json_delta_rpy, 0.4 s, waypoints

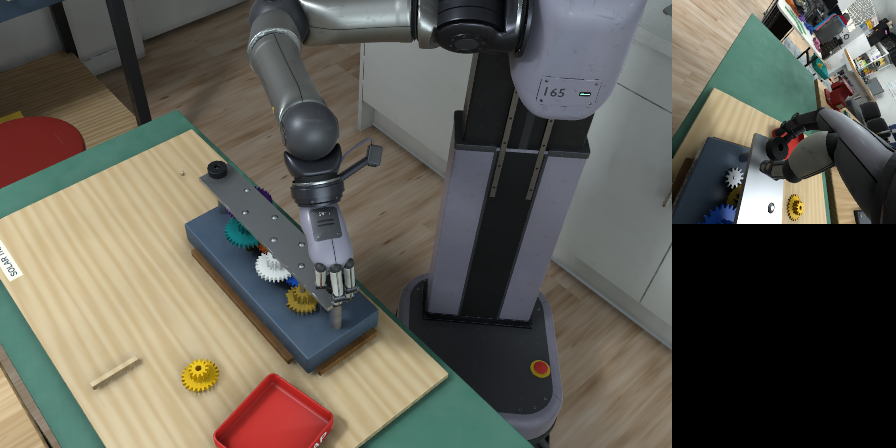R 446 -316 1011, -1 -1 -100, 95 32 -1, 36, tips 13 15 105, 20 64 106, 5 63 105, -8 34 55. Base. Camera 1004 -264 1730, -67 -6 -74, -10 99 1

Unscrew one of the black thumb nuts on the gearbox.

{"arm": {"position": {"x": 1.0, "y": -0.9, "z": 1.4}, "rotation": {"roll": 0.1, "pitch": -0.5, "yaw": -57.6}, "thumb": {"thumb_x": 0.2, "thumb_y": -0.6, "thumb_z": -0.1}, "index": {"index_x": 0.0, "index_y": -0.4, "index_z": 0.0}, "middle": {"middle_x": 0.0, "middle_y": 0.7, "middle_z": 0.0}, "ring": {"ring_x": 0.0, "ring_y": 0.3, "ring_z": -0.4}}, "base": {"forward": 0.0, "left": -0.1, "turn_left": 0.0}}
